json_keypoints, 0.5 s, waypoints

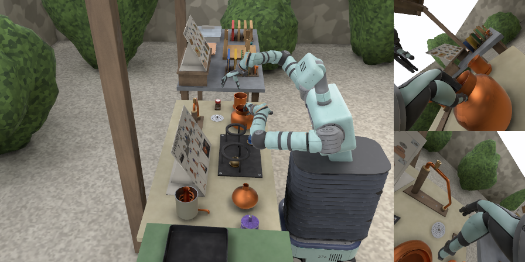R 563 -338 968, 0 0 -100, 97 -26 0, 81, tips 13 -10 103, 18 89 104, 3 90 105. L 460 -296 813, 23 -40 -89, -44 77 -46, 0, tips 13 -34 104, 18 -44 105, 3 -44 106. Base. Camera 572 1501 1922, 9 -82 -57, -100 -9 -2
{"right": {"points": [563.5, -338.0, 1087.5, 514.4, -324.7, 967.8, 611.4, -351.0, 967.3], "thumb": [12.7, -10.4, 103.3], "index": [17.8, 89.0, 104.3], "middle": [3.4, 89.7, 105.3]}, "left": {"points": [432.4, -247.7, 919.4, 455.6, -288.4, 808.5, 464.4, -303.8, 817.7], "thumb": [13.4, -33.5, 104.2], "index": [17.8, -43.9, 105.1], "middle": [2.8, -44.4, 105.8]}, "base": [0.0, 0.0, 0.000]}

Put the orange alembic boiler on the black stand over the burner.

{"right": {"points": [564.1, -338.3, 1087.1, 514.9, -325.0, 967.4, 612.0, -351.3, 966.8], "thumb": [12.6, -10.3, 103.3], "middle": [3.4, 89.6, 105.3]}, "left": {"points": [451.7, -279.7, 940.1, 466.7, -305.4, 823.4, 476.0, -321.8, 829.9], "thumb": [19.2, -71.8, 78.1], "index": [14.8, -16.9, 88.5], "middle": [5.0, -27.7, 95.7]}, "base": [0.0, 0.1, 0.000]}
